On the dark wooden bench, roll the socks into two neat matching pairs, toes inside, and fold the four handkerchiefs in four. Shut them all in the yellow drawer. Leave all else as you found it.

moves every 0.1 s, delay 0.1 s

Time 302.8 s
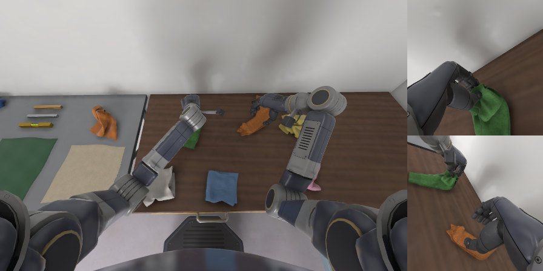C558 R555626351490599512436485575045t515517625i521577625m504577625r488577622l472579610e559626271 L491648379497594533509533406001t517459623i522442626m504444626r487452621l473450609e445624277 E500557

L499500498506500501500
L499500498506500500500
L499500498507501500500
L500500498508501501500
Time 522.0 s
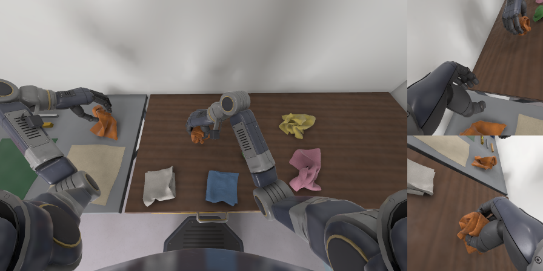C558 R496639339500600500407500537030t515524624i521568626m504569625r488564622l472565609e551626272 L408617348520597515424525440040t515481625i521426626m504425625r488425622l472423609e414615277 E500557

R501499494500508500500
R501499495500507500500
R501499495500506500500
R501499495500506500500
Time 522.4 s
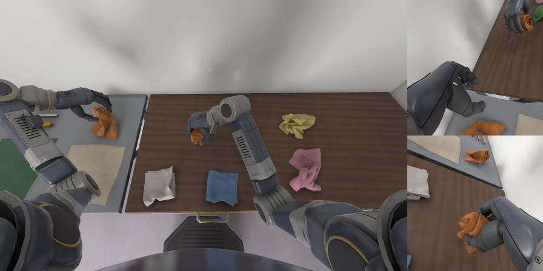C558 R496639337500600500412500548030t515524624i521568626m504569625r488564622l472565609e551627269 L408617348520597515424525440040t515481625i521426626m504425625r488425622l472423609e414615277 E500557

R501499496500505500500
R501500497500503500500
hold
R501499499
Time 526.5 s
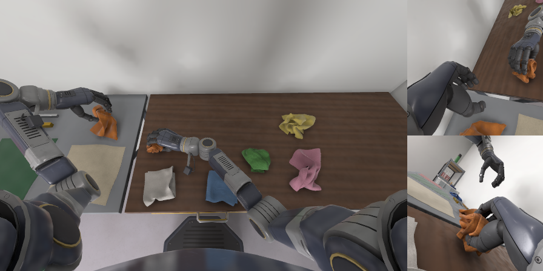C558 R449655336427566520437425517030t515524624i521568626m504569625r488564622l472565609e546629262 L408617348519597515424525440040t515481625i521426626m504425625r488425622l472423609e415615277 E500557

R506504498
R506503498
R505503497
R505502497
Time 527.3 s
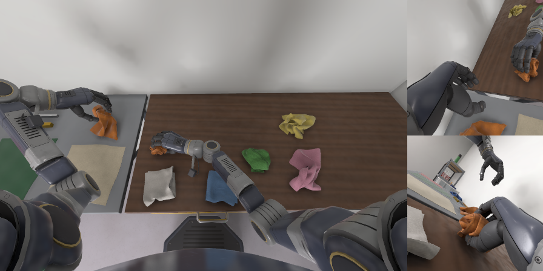C557 R453658335427566520437425517030t515524624i521568626m504569625r488564622l472565609e547629260 L408617348520597515424525440040t515481625i521426626m504425625r488425622l472423609e415615277 E500557

R504501498
R504500499
R504500499
hold
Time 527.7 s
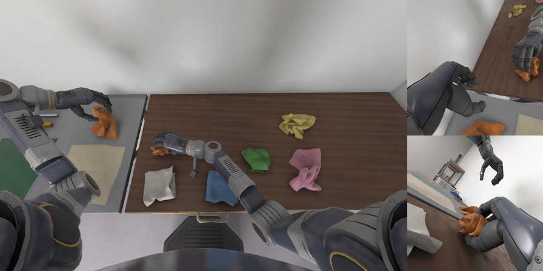C557 R454659335427566520437425517030t515524624i521568626m504569625r488564622l472565609e548629259 L408617348520597515424525440040t515481625i521426626m504425625r488425622l472423609e415615277 E500557

hold
R501499499
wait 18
Rr500501500l500501500
R502498499500500499500t500496500i500505500m500504500r500507500l500507501
Rt499490500i500511500m500510500r500511500l500513500
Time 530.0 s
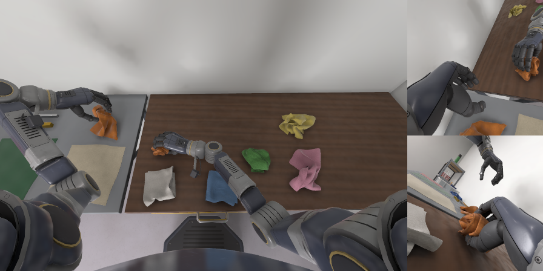C557 R454658335428566520436425517032t515523624i521569626m504570625r488566622l472568610e548630259 L408617348520597515424525440040t515481625i521426626m504425625r488425622l472423609e415615277 E500557

R502497498499500499500t500489500i500512500m500512500r500516500l500516500
R503497498499500499500r500512500l501511499
R503497498500500499500i500504500l501506499
R503497498500500499500
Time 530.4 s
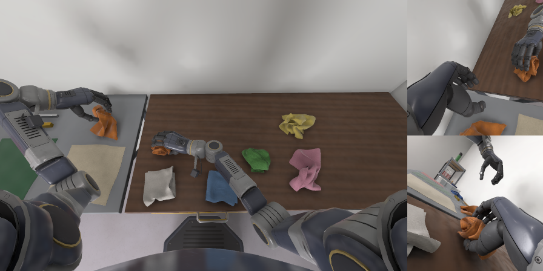C557 R455657334429568520435426518054t515513624i521581626m504582625r487581622l473583609e549630258 L408617348520597515424525440040t515481625i521426626m504425625r488425622l472423609e415615277 E500557

R503497498499500498500l500501500
R502497499
R502497499500500499500
hold
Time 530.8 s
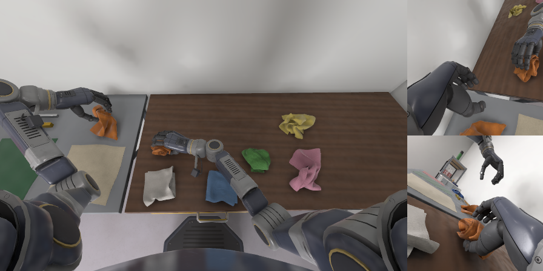C557 R456657334430569519433428519055t515512624i521582626m504582625r487582622l473584609e549630258 L408617348520597515424525440040t515481625i521426626m504425625r488425622l472423609e415615277 E500557

R502498498
hold
hold
hold
R502498499500500499500
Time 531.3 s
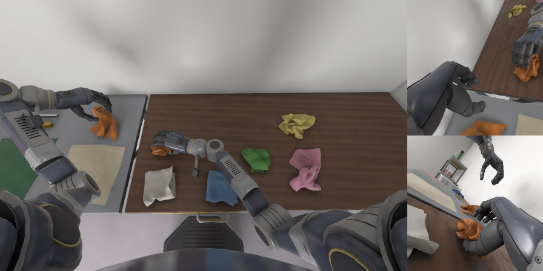C557 R456656334431569519433428519055t515512624i521582626m504582625r487582622l473584609e549630257 L408617348519597515424525440040t515481625i521426626m504425625r488425622l472423609e415615277 E500557

R503497499499500498500
R503497499499500498500
R503497499
R504496498500500498500
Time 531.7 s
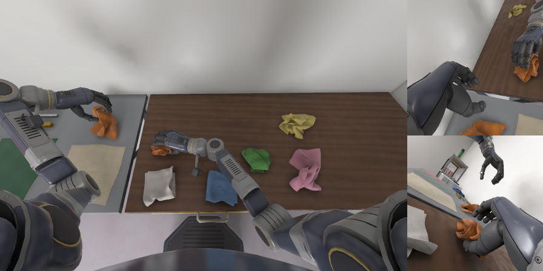C557 R457655334432571518431430519055t515512624i521582626m504582625r487582622l473584609e550630257 L408617348520597515424525440040t515481625i521426626m504425625r488425622l472423609e415615277 E500557

R505495498
R505494498499500498500
R505494498499500497500
R506493498499500497500
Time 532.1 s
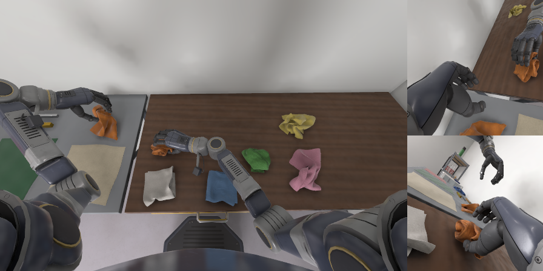C557 R459654333435574518429432520055t515512624i521582626m504582625r487582622l473584609e551630256 L408617348520597515424525440040t515481625i521426626m504425625r488425622l472423609e415615277 E500557

R507492498499499497500
R507491497499499496500
R507489497499500495500
R508487497499500494500
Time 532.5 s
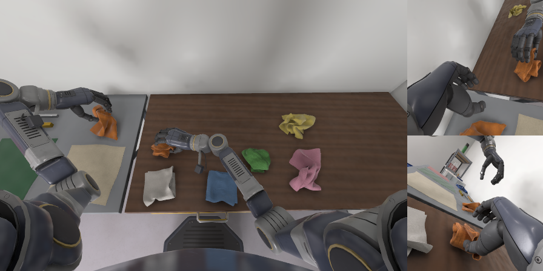C557 R461650332439578516425437520055t515512624i521582626m504582625r487582622l473584609e551630255 L408617348520597515424525440040t515481625i521426626m504425625r488425622l472423609e415615277 E500557

R508485496498500493500
R509484496498500492500
R510483496498500492500
R512484498498501492500
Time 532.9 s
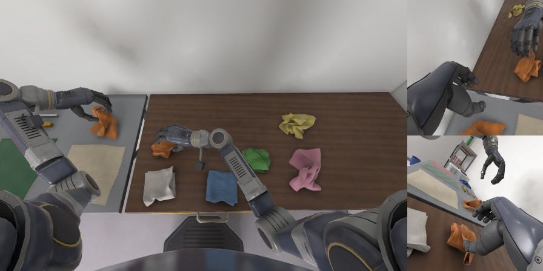C557 R465644331448584514419446522055t515512624i521582626m504582625r487582622l473584609e552630256 L408617348520597515424525440040t515481625i521426626m504425625r488425622l472423609e415615277 E500557

R514486499498502492500
R516488500497504493500
R518489500497506494500
R520490500497507494500
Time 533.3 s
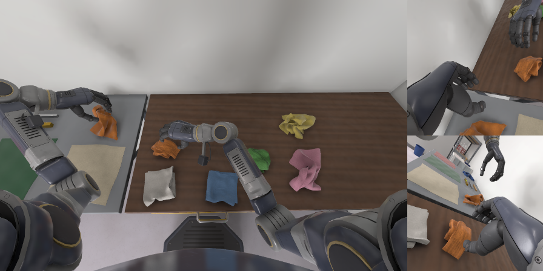C557 R472639331459590513414457528055t515512624i521582626m504582625r487582622l473584609e552630257 L408617348520597515424525440040t515481625i521426626m504425625r488425622l472423609e415615277 E500557

R522490501497507494500
R523491502498506494500
R523492503498505495500
R523493503498505495500
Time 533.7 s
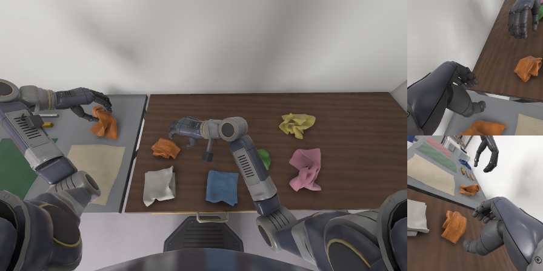C557 R482635332468594513414466538055t515512624i521582626m504582625r487582622l473584609e552630256 L408617348520597515424525440040t515481625i521426626m504425625r488425622l472423609e415615277 E500557

R523494503498505495500
R522495503498504496500
R521496503498504496500
R519496503499504496500
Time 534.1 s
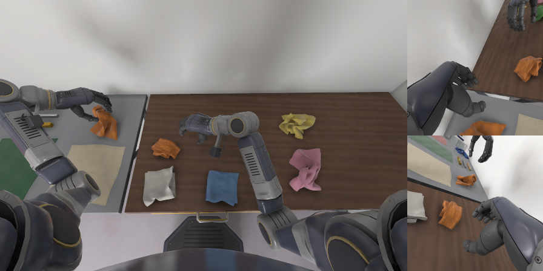C557 R491633333475596512415473546055t515512624i521582626m504582625r487582622l473584609e553630257 L408617348520597515424525440040t515481625i521426626m504425625r488425622l472423609e414615277 E500557

R518496503499503497500
R517497503499503497500
R516498502499503497500
R515498502499502498500
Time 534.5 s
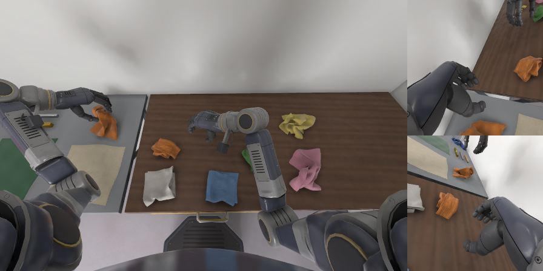C557 R499632335481598511417478550055t515512624i521582626m504582625r487582622l473584609e553630258 L408617348520597515424525440040t515481625i521426626m504425625r488425622l472423609e414615277 E500557

R513498502499502498500
R508498501
R503499500
hold
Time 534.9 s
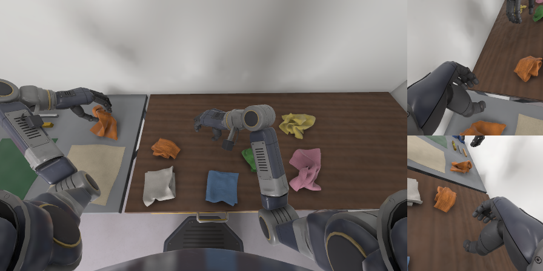C557 R503631336483598510417480553055t515512624i521582626m504582625r487582622l473584609e553630259 L408617348519597515424525440040t515481625i521426626m504425625r488425622l472423609e414615277 E500557

hold
R505500498499501499500t500505500i500496499m500496500r500496500l500496500
R509501497499503499500t500506500i500495499m500495500r500495500l500495500
R512501497499504499500i500495500m500495500r500495500l500495500
R514501497498504498500t499500500i500499500m500499500r500496500l500496500
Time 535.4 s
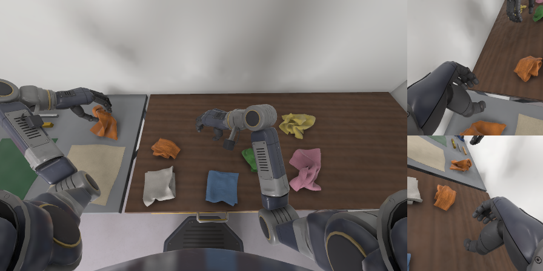C558 R506632335485598510419482555046t515516624i521578625m504578625r488578622l473580609e553630258 L408617348520597515424525440040t515481625i521426626m504425625r488425622l472423609e414615277 E500557

R516501497497505497500t500509499i500496500m500498500
R517502496497506497500t500502500i500498500m500497500
R520502496497506497500t501510499i500494500
R523502495497507497500t502522495i500487498m500493499
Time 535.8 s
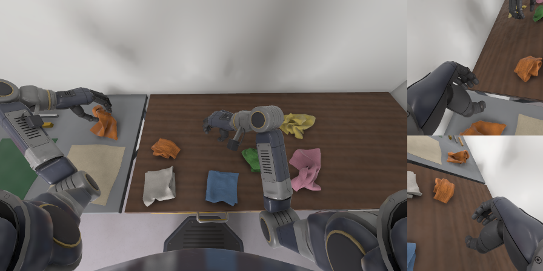C557 R513633334489599507423488562038t515521624i521574625m504575625r488575622l472577609e554630256 L408617348520597515424525440040t515481625i521426626m504425625r488425622l472423609e414615277 E500557

R525502495497508496500t500497500i500501500m500500501
R526503495496508496500t499490502m500502501
R527503495496509496500
R526503495496509496500m500501500
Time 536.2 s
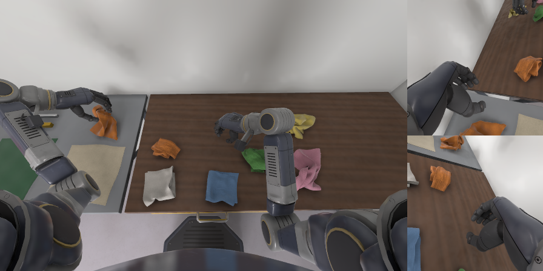C557 R524634332495600502430495572036t515522624i521573625m504574626r488575622l472577609e554631254 L408617348520597515424525440040t515481625i521426626m504425625r488425622l472423609e414615277 E500557

R525503495496508496500t500498500
R524502496496507496500
R522502496497506496500
R519502497497506497500
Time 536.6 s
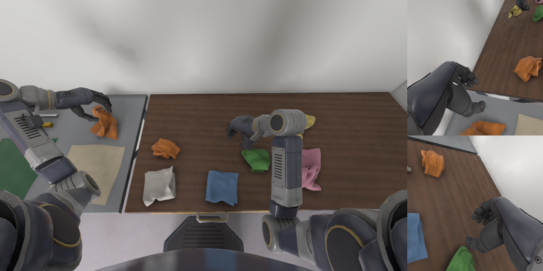C557 R535635330501600496439504579040t515519624i521574625m504574626r488575622l472577609e554631253 L408617348519597515424525440040t515481625i521426626m504425625r488425622l472423609e414615277 E500557

R516502496497505498500
R514501497498504498500
R512501497499504498500
R510501498499503498500
